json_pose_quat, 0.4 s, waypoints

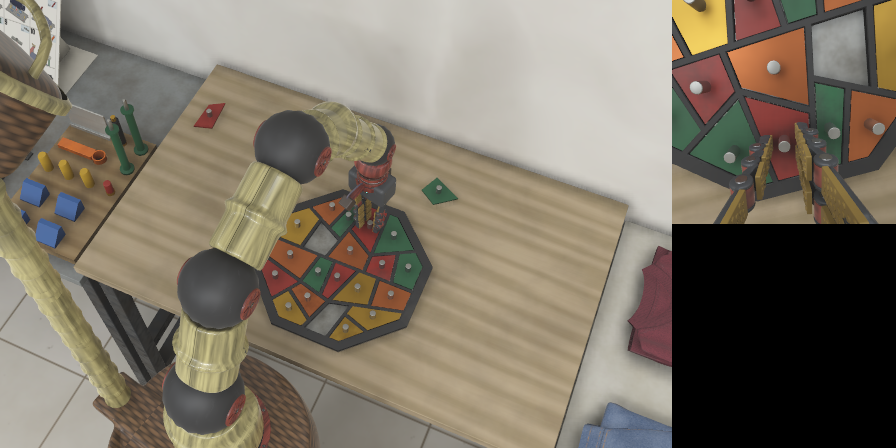R 614 74 34, 0 -1 -100, 5 100 -1, 25. Base. Camera -194 -434 1550, 42 32 -85, 59 -81 -1
{"arm": {"position": [0.614, 0.074, 0.034], "rotation": [0.002, 0.023, 1.000, -0.003], "gripper": 0.025}, "base": [0.000, 0.000, 0.000]}

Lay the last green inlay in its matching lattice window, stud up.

{"arm": {"position": [0.646, 0.060, 0.067], "rotation": [0.003, 0.023, 1.000, -0.002]}}
